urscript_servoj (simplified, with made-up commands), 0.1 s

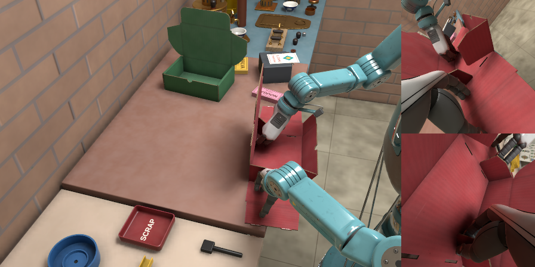R joints 30 15 -48 98 11 -73 -31, 480 -77 15, 37 -42 -83, 36 89 -28, 2, tips 16 33 125, 20 48 121, 5 53 124. L joints 22 45 -40 108 56 -50 -44, 436 183 18, 27 6 -96, -27 96 -2, 73, tips 14 -3 125, 21 -91 125, 4 -91 125. Torso joints 306. Base. Camera 327 898 849, 28 -72 -64, -95 -32 -5
right: servoj([0.5276, 0.2569, -0.8412, 1.7169, 0.1961, -1.2765, -0.5358])
right: rq_move(249)
right: set_thumb([0.016, 0.033, 0.125])
right: set_index([0.020, 0.048, 0.121])
right: set_middle([0.005, 0.053, 0.124])
left: servoj([0.3912, 0.7823, -0.6909, 1.8780, 0.9770, -0.8737, -0.7629])
left: rq_move(62)
left: set_thumb([0.014, -0.003, 0.125])
left: set_index([0.021, -0.091, 0.125])
left: set_middle([0.004, -0.091, 0.125])
set_torso([0.306])
set_base([0.000, 0.000, 0.0000])

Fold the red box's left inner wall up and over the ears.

right: servoj([0.5227, 0.2600, -0.8457, 1.6747, 0.2087, -1.2564, -0.5458])
right: rq_move(255)
right: set_thumb([0.016, 0.051, 0.119])
right: set_middle([0.004, 0.054, 0.123])
left: servoj([0.4447, 0.7602, -0.7195, 1.7955, 1.0341, -0.8867, -0.8551])
left: rq_move(63)
left: set_thumb([0.015, -0.004, 0.125])
left: set_index([0.021, -0.091, 0.126])
left: set_middle([0.004, -0.090, 0.125])
set_torso([0.304])
set_base([0.000, 0.000, -0.0001])
